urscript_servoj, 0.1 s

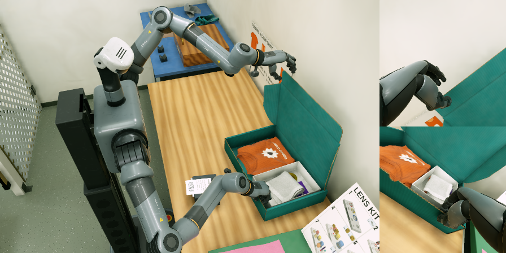R joints 6 62 -35 120 20 -53 53, 532 -261 75, 8 1 -100, 99 7 8, 0, tips 17 40 123, 24 54 125, 6 55 124, -13 56 121. L joints 132 46 -121 97 54 -47 103, 722 11 485, 51 0 -86, -86 1 -51, 40, tips 16 -19 123, 26 -75 125, 6 -75 124, -15 -75 121. Torso joints 695. Base. Camera 150 -935 1214, 12 71 -69, 97 -23 -6
servoj([0.1059, 1.0891, -0.6086, 2.0930, 0.3433, -0.9247, 0.9315]) # right
rq_move(255) # right
set_thumb([0.017, 0.040, 0.123]) # right
set_index([0.024, 0.054, 0.125]) # right
set_middle([0.006, 0.055, 0.124]) # right
set_ring([-0.013, 0.056, 0.121]) # right
servoj([2.2970, 0.8115, -2.1173, 1.6948, 0.9386, -0.8129, 1.7955]) # left
rq_move(150) # left
set_thumb([0.016, -0.019, 0.123]) # left
set_index([0.026, -0.075, 0.125]) # left
set_middle([0.006, -0.075, 0.124]) # left
set_ring([-0.015, -0.075, 0.121]) # left
set_torso([0.695])
set_base([0.000, 0.000, 0.0000])

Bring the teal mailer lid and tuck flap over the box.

servoj([0.0812, 1.0900, -0.5995, 2.1125, 0.3197, -0.9373, 0.9548]) # right
set_thumb([0.019, 0.056, 0.117]) # right
set_index([0.023, 0.044, 0.121]) # right
set_middle([0.006, 0.050, 0.122]) # right
set_ring([-0.013, 0.054, 0.120]) # right
servoj([2.2982, 0.8123, -2.1172, 1.6971, 0.9380, -0.8142, 1.7964]) # left
rq_move(149) # left
set_thumb([0.016, -0.018, 0.123]) # left
set_ring([-0.016, -0.076, 0.121]) # left
set_base([0.000, 0.000, 0.0001])
